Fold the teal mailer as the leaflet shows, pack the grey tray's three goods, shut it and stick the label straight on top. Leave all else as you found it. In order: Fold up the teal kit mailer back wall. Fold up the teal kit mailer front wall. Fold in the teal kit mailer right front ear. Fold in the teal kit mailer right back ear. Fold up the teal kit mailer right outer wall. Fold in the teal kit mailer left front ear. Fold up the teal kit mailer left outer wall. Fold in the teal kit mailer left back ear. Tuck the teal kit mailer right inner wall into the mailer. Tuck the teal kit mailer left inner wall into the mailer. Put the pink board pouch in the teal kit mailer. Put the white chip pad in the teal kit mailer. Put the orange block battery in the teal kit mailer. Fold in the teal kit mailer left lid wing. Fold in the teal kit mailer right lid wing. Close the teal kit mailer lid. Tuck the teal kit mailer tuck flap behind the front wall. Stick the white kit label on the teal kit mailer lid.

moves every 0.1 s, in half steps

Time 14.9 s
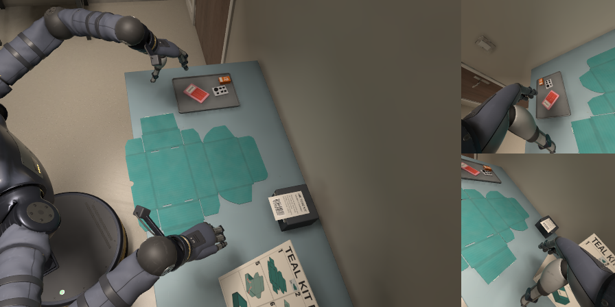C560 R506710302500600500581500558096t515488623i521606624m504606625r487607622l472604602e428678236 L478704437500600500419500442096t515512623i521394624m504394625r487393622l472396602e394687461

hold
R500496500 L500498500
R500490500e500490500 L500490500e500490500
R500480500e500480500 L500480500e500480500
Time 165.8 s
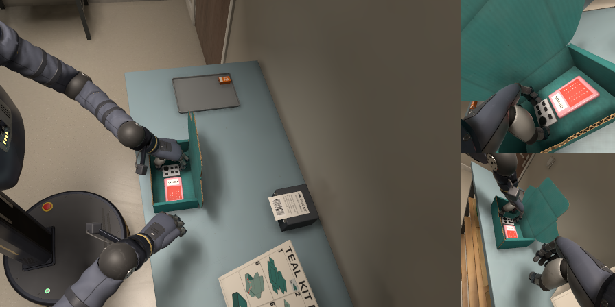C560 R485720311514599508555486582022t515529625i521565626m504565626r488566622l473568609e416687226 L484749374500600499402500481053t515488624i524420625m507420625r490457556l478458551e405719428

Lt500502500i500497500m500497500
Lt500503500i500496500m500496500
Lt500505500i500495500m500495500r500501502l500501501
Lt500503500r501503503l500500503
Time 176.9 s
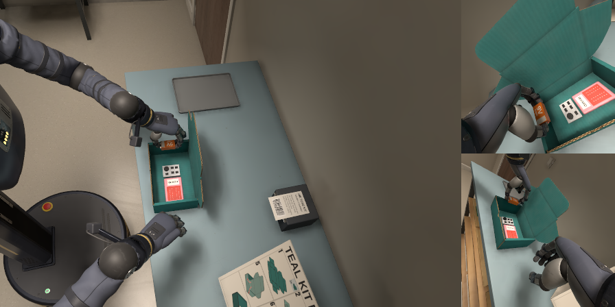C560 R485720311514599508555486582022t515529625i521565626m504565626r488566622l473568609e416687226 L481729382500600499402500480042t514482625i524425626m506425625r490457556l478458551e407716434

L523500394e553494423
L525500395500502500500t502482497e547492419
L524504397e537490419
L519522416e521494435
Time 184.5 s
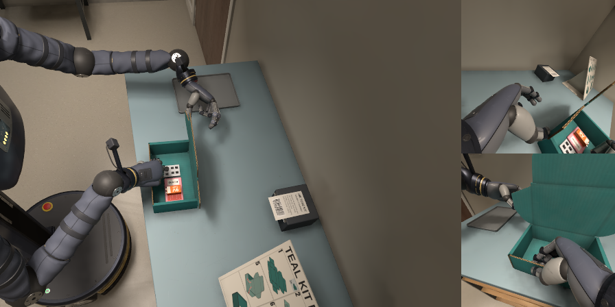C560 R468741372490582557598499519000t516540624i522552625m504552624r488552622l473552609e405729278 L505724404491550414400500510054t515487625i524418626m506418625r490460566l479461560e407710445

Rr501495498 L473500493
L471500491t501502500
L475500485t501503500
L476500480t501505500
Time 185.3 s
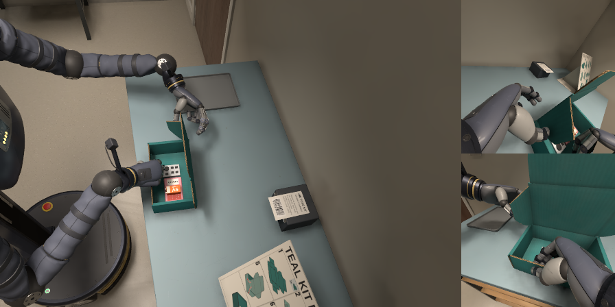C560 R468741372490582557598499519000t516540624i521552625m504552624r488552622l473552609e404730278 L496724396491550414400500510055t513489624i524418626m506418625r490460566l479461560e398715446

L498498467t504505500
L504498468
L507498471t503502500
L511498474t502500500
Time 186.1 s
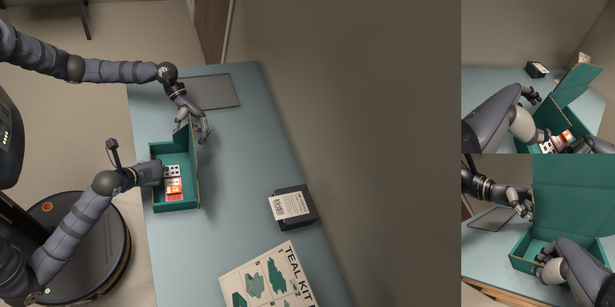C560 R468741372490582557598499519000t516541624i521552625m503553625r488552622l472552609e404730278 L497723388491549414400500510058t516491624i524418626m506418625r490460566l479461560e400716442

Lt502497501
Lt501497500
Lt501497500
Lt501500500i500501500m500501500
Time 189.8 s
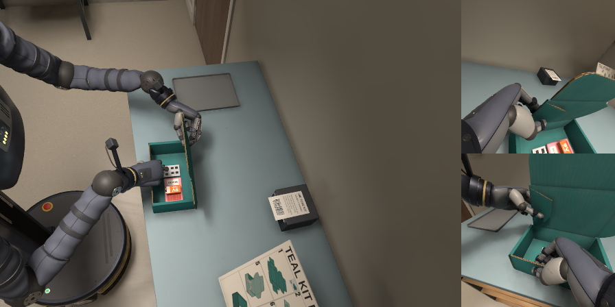C560 R468741372490582557598499519000t515541624i518552624m504553625r487552621l472552609e404729278 L499723385515549414402500483003t514473624i523456624m506454625r490458559l479459554e392721439

L497504505500508500500t500492498i498503499m499506497l500500499
L497504514500518500500t500501500i499500500m499500500r500501501l499500501
L497504520500518502500t500502500i500499501m500499500
L493504519t500503500i501498501m500498499l500500501
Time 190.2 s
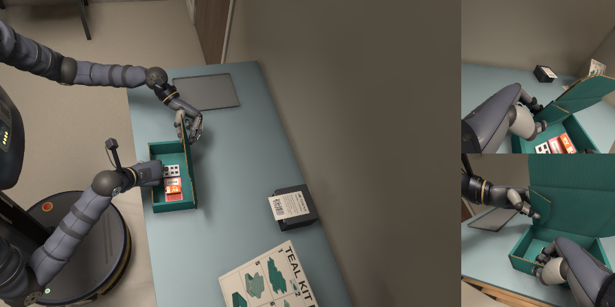C560 R468741372490582557598499519000t515540624i518552624m505553625r488552621l471551609e404729278 L498723387506549413400500492009t514476624i524453625m505451626r490459560l478459554e394719442

L489502518t500503500i501495502m500498499
Ri501486494l501497499 L487502519t500506500i501489500m500487501r500500502l501500501
L489502526t501512500i499474498m500477498r500501503l500500502
L495502530t502512500i498474496m501477497r500501504
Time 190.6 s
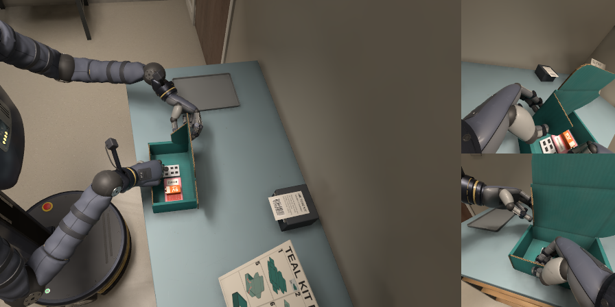C560 R468741372490582557598499519000t515540624i518552624m505553625r488552621l471551609e404729278 L495724390506549413400499493030t514483624i525439626m505437626r490459562l478460555e391718444

L500500531t501505500i497480496m501489498l500500502
L504500534t501497500i499497500m501499500r500500503l501501503
L506502534t500493500i501505502m500503501
L508502533t500492501i501506503
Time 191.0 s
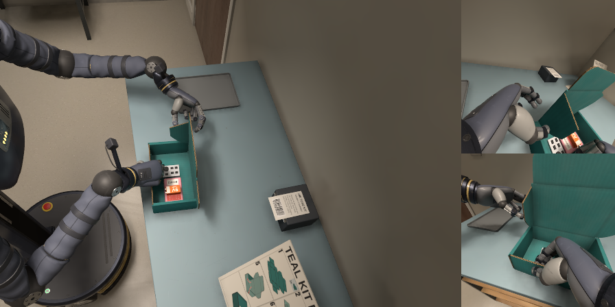C560 R468741372490582557598499519000t515540624i518552624m505553625r488552621l471551609e404729278 L496724398506549413400499493043t515484624i524425624m506427625r491460566l479461559e391717447

L507500522t500493500
L504500509t500496500
hold
Rt500530485 L502500500
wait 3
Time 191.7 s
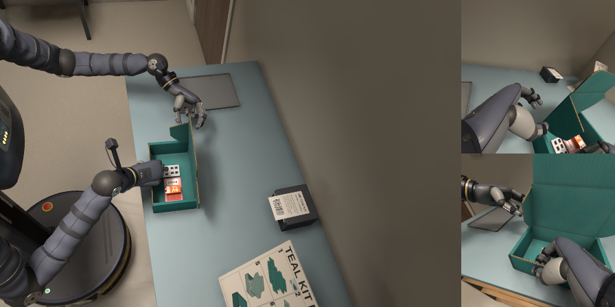C560 R468741372490582557598499519000t515540624i518552624m505553625r488552621l471551609e404729278 L496723401506549413400499493037t515479624i524427626m506427625r491460566l479461559e391716448

L502502499
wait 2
Rt500528487m500495498r501494497l501497499 L500502502502500500500i500502500
Rt499514495i501493498m500497499r501497498l501499499 L483500508504500499500t500496500i500506500m500505500
Rt500499500i500501500m500501500r500501500l500501500 L465500514506500500500
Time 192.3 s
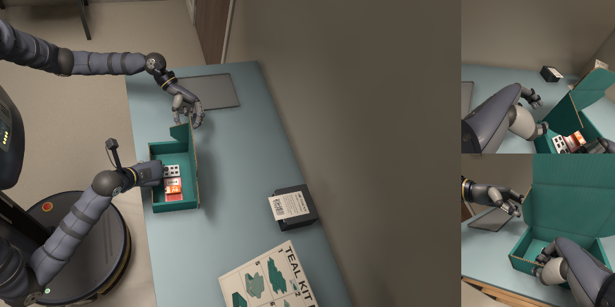C560 R468741372490582557598499519000t515539624i519552625m504553625r488552621l472551609e404729278 L494724402506551414400500492032t515477624i524431626m506430625r491460566l479461559e390716449

Rt500499500i500502500m500502500r500502500l500502500 L456498518508500502500t500496500i500505500m500505500
Rt499498500i499503500m500503500r500503500l500502500 L456498520508498502500t500496500m500504500
Rt499497500i499504500m500504500r500504500l499504500 L457498516508498500500t499500500m501500500
R500494500t500492500i500509500m500509500r500509500l499513500 L456498509508500500500t500493499i499504499m500503499r500500499
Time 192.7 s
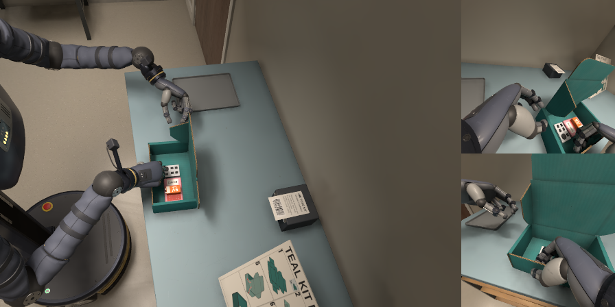C560 R468742372490582556598500518006t515536624i518557625m504557625r488556621l471555609e404730278 L484723405507556418400500491025t515474624i524435626m507433625r491460566l479461559e380715454

R500462500t500484500i501513500m500512500r500514500l499520500 L455496499510498501500t500498500i500500499m500501500r499500500
R501432494t500478500i501521501m500522501r500523501l500523500 L455496489512496501500t501494499i500503499m500503499
R507436463504496501500t500482500i502519501m500516500r500519501l502518500 L460498477512496503500t500501501i501498501m500500501
R517454426506494501500m500513500r500512500l501511500 L465500468510496502500
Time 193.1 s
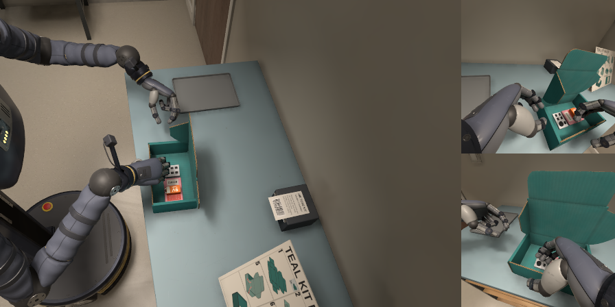C560 R469730367489581557598500520050t515514625i519579626m504578626r488580622l472581610e408729277 L475723403509563423401499488020t515470624i524436625m506435625r490460566l479461559e372714457

R521470402508494502500i502505500r500505500l501505500 L466500462510496501500
R520478396508494502500 L467500461512496501500t500501500
R520480398508492502500 L466498462512496503500
R525480403510492502500 L466498464512496503500
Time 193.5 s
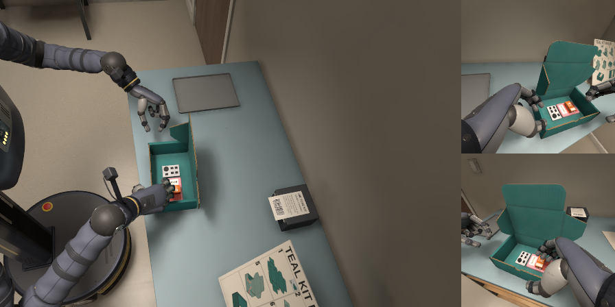C560 R473725345485577561597500525056t515512624i521582626m504582626r488583622l472585610e408720255 L468723395511569429401499485022t515472625i524435626m506435626r490460566l479461559e368716455

R543488414515490506500 L468500465512496501500
R562496425521490507500e514454444 L472500458512496501500
R574498430525490508500e521468468 L490504435517498504500
R575498432527490509500e526482486 L510506412525500506500
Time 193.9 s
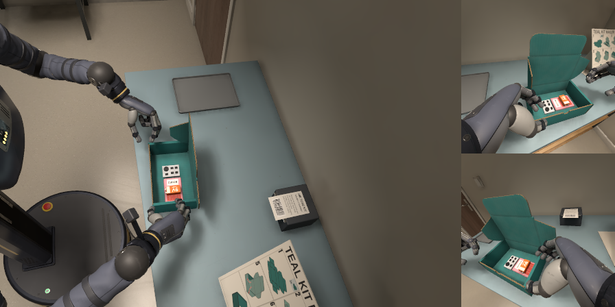C560 R486723329476566571595500532056t515512624i521582626m504582626r488583622l472585610e410710242 L464724383511578438402499482022t515472625i524435626m506435626r490460566l479461559e369721448

R578498437527490509500e533494506 L521506400530500505500
R579500448527490509500e547506524 L521508400530500505500
R583502476523492508500e565514544 L518512404528500505500
R586506503519492507500 L516520413526502504500e576500437
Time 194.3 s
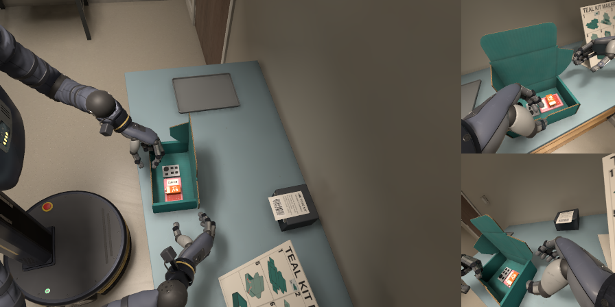C560 R504723320467550580592500539056t515512624i521582626m504582626r488583622l472585610e420710246 L468727362507589456402499482022t515472625i524435626m506435626r490460566l479461559e388726430

R587508522516492508500 L513538433516502502500e551492472
R583510530515494508500 L511554455506500500500e516498487
R566508533513496505500 L507556473
R545506534509498504500 L503544482500500500500
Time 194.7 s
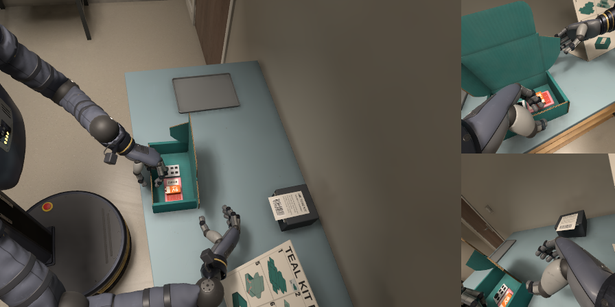C560 R520724327460539583590500543056t515512624i521582626m504582626r488583622l472585610e438710261 L471737354507592461402500482022t515472625i524435626m506435626r490460566l479461559e394725425

R525504523 L499526487
R512500511502500500500 L500512494
R505502503
R502500500 L500502502
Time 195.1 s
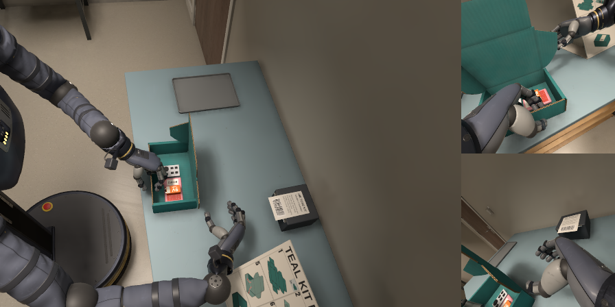C560 R522724329459537583590500544056t515512624i521582626m504582626r488583622l472585610e442710266 L470740352507592461402500482022t515472625i524435626m506435626r490460566l479461559e393726424

hold
hold
hold
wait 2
L498498500
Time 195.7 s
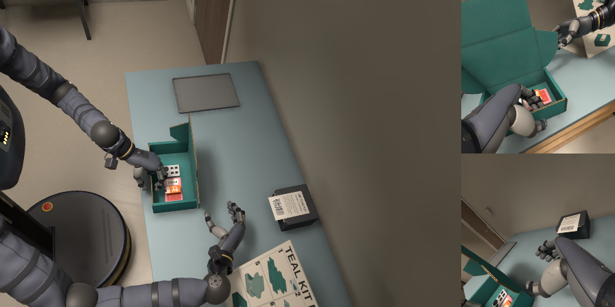C560 R522724329460537583590500544056t515512624i521582626m504582626r488583622l472585610e442710265 L470740352507592461402500482022t515472625i524435626m506435626r490460566l479461559e393726424

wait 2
L500500500
hold
R499500504 Lt500494500i500507500m500506500
R498500508
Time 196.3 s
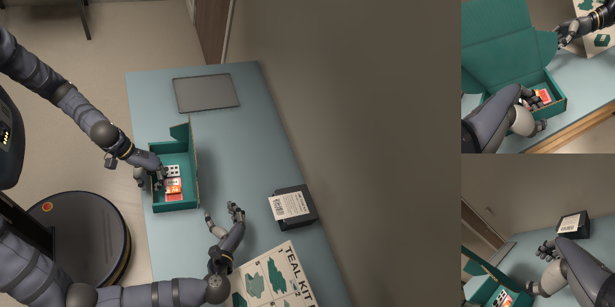C560 R522724329460537584590500544056t515512624i521582626m504582626r488583622l472585610e442710265 L470740352507592461402500482020t515471625i524436626m506436626r490460566l479461559e393726424

R497500514 Lt500494500i499507500m500506500
R495500513 L502500500t500495500i499507500m500506500
R495500513 Lt500495500i500507500m500506500
R495500513 Lt500495500i500504499m500506500
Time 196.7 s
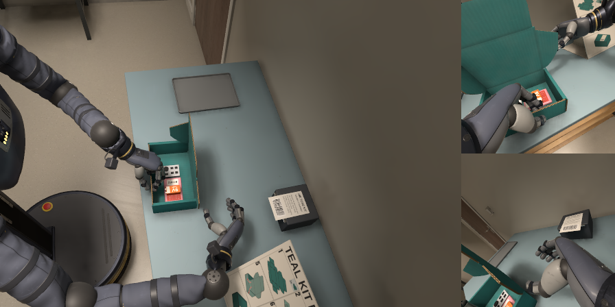C560 R521725332460538583590500544056t515512624i521582626m504582626r488583622l472585610e442711266 L471740352507592461402500482004t515463625i524445627m506444626r490460566l479461559e393726424

R495500513 Lt500495500i500501499m500505500
R495500513 Lt500498499i500504499m500502499
R495498513 Lt501486495i498510497m499507496r500500499l500500499
R495500511 Lt503475488i496516494m499512492r500500497l500500497
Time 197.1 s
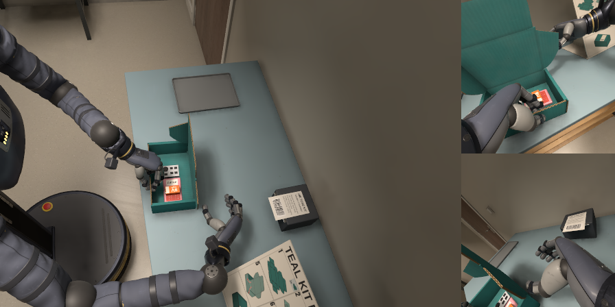C560 R520724335460537583590500544056t515512624i521582626m504582626r488583622l472585610e441711267 L471740352507592461402500482000t515462625i524448626m506447626r490460566l479460559e393726424

R490500506 L500504500t504467482i495518491m498516490
R483500502 L500510500t504468483i495517492m498515491r500500497
R478500496 L500512500t504467483i495518492r500500497l501499498
R477502494 Ll501499498
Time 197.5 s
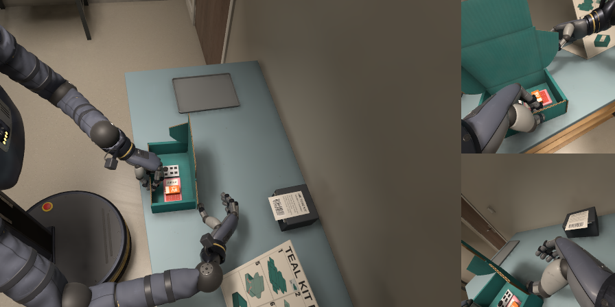C560 R517724336460538583590500544056t515512624i521582626m504582626r488583622l472585610e438713266 L471740352507592460402500482000t515460624i523449626m508448625r490460562l478460556e392726424

R476502496 Lr500499497l501499498
R475502500t500498500
R474502506 Li494517492r500499497l500500498
R473504510
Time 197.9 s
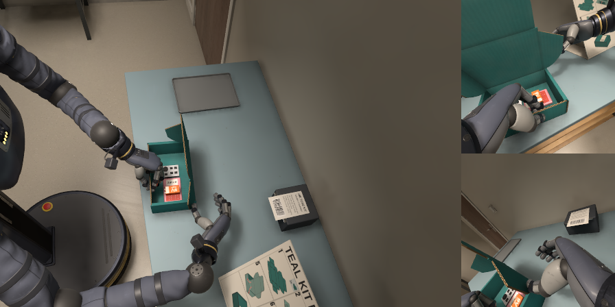C560 R512725335460538584590500543053t515514624i521582626m504582626r488583622l472585610e433714263 L471740352507591460402500482000t515461624i524449626m507449625r490459559l479459553e392726424

R474502512t501496500 Lr500499498l500500498
R477498517t501495500
R482492520t501495500
R484484523t502495501 Lt505467483r500499499l500499499
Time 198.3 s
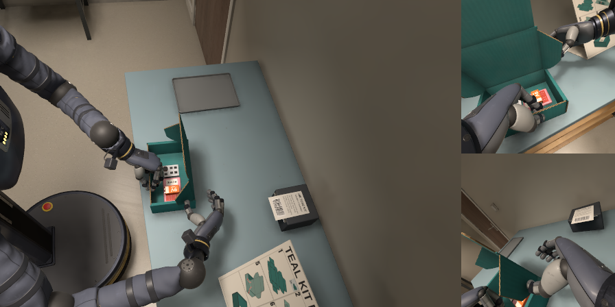C560 R507724338460538583590500544055t513513624i521582626m504582626r488583622l472585610e430716262 L470740352507591460402500482000t515461624i522449626m507449624r490458557l478459552e392726424

R488478524
R492476525
R494476525t504498500
R496478522
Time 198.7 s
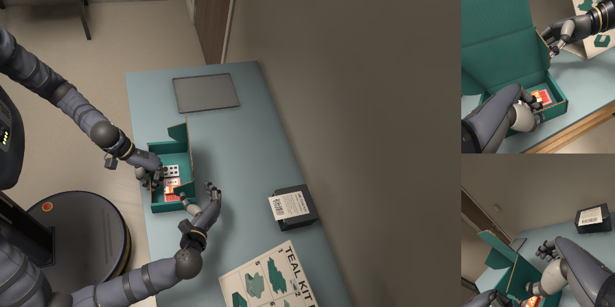C560 R504719343459538583590500544059t513508625i521582626m504582626r488583622l472585610e430716262 L471740352507591460402500482000t515461624i522449626m507449625r490458556l478458551e392726424

R499478520t504501500
R501478519t504502500
R502484517t504503500
R502488515t503504500
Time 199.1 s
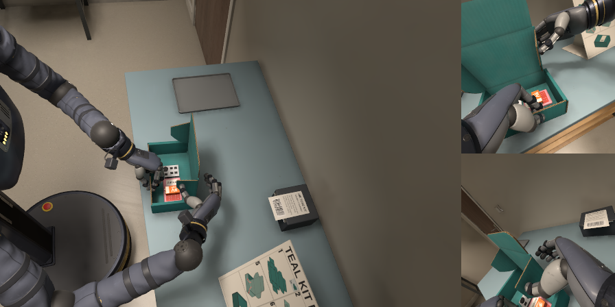C560 R504715346459538583590500544059t515508624i521582626m504582626r488583622l472585610e432715262 L471740352507591460402500482000t515461624i522449626m507449625r490458556l478458551e392726424

R503492513
Rt502504500
hold
Rt502504500
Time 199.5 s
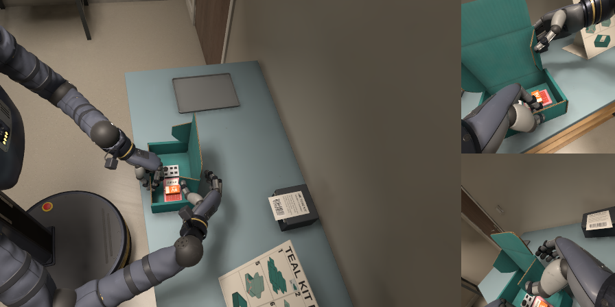C560 R504714348459537583590500544057t516510624i521582626m504582626r488583622l472585610e432715263 L471740352507591460402500482000t515461624i522449626m507449625r490458556l478458551e392726424

hold
R502500500t500501500i500495500m500495500r500495500l500496500
R501498502500502500500t499500500
Rt499499500i500495500m500495500r500495500
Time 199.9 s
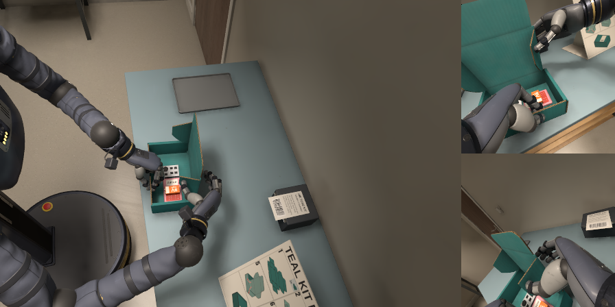C560 R505713348460537584590500543053t515511624i521578626m504579626r488579622l473581610e432715263 L471740352507591460402500482000t515461624i522449626m507449625r490458556l478458551e392726424

R499500504i500494500m500495500r500495500l500497500
R499500506500502500500t501500500i500494500m500495500r500495500l500497500
R499500506i500494500m500495500r500494500l500497500
R499502506i500494500m500494500r500494500l500497500
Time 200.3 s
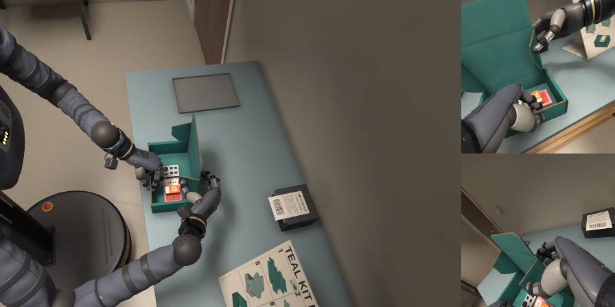C560 R504713349461537584590499543048t514510624i521571626m504573626r488573622l473578610e432715263 L471740352507591460402500482000t515461624i522449626m507449625r490458556l478458551e392726424

R499502506500502502500i500494500m500494500r500494500l500497500
R499500506i500494500m500494500r500494500l500496500
R499500504i500494500m500494500r500494500l500496500
R501502504i500494500m500494500r500494500l500496500
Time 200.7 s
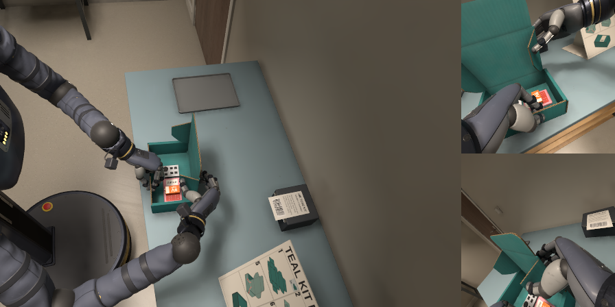C560 R504713349461537584591500542040t514509624i521564626m504565626r488565622l473573610e432716263 L471740352507591460402500482000t515461624i522449626m507449625r490458556l478458551e392726424

R500502506500502500500i500493499m500494499r500494500l500496500
Ri500499499m499494499r500494500l500495500
R501500504m499495500r500494500l500495500
R503500505500502500500m500496500r500494500l500495500
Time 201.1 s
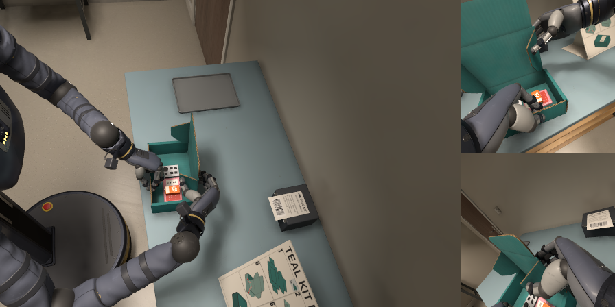C560 R504713350462537585591500541036t514509624i521561625m504558625r488557622l473568610e432716263 L471740352507591460402500482000t515461624i522449626m507449625r490458556l478458551e392726424

Rt502510500i500498500m501500500r500497499l500492500
R501502504t502513499i500496499m500500499l500491500
R503500505t502513499i500495499m500499499r500499500l500491500
R503500503t501510499i500495499m500495499r500499499l500494500
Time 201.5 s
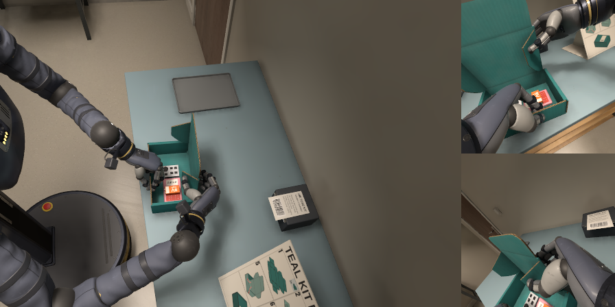C560 R504713351462537585591500541027t515516624i521558625m504557625r488555621l472557610e432716264 L471740352507591460402500482000t515461624i522449626m507449625r490458556l478458551e392726424

Rt500509499i500494499m500494499r500499500l500496499 Li497516493r500499499
Rt500509500i500494499m500494499l500497499
Rt500510499i500493498m500494498l500497500
Rt500511498i499492498m501493498r500499500l500496500 Li495513494
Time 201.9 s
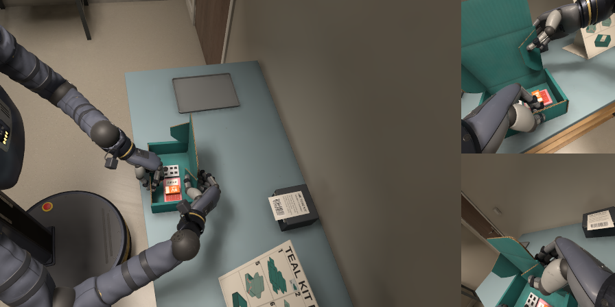C560 R504713351463537585591500540016t515522624i521553624m504552624r488554621l472553609e432716264 L471740353507591460402500482000t516461624i526449626m507449625r490457556l478458551e392726424

Rt500512498i499492498m501493498l500496500
R508504500498500508500t500511498i499492498m500493498r500499499
R518510501497500520500t500511498i500492498m500493498r500499499
R526514503495502530500t500512497i500492498m500492498
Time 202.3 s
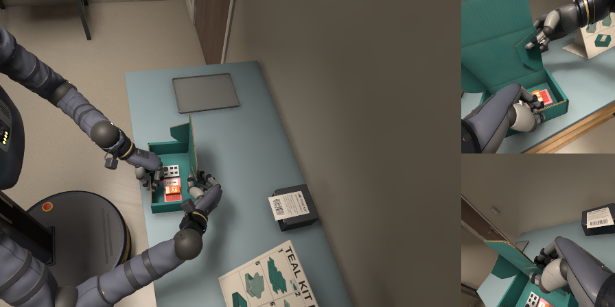C560 R506714352460536585591506540004t515528623i520548623m504547624r488552621l472549609e434715265 L471740353507592460402500482000t516460624i526449626m508448625r490457556l478458551e392726424

R526518503494500533500t500515497i500492498
R520516501495500528500t500517495i499492497
R510514501497500514500t499521494i499492496
Rt499523493i498492496m502493496
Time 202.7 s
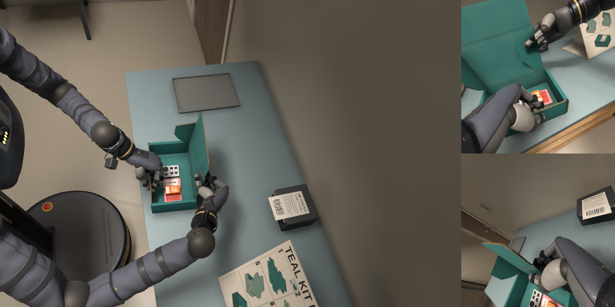C560 R510715352455530584589523539003t516527624i521545624m503545624r488552620l472549609e440712267 L471740353507592460402500482000t516460624i526449626m508448625r490457556l478458551e392726424

Rt499524493i498492496
Rt499525492i498491496m502492496
Ri500490495m502492495r500499500 Lt501482493i497507497m498507496
Rt498526491i500488495m501491495 Lt500499500i500501500m500501500
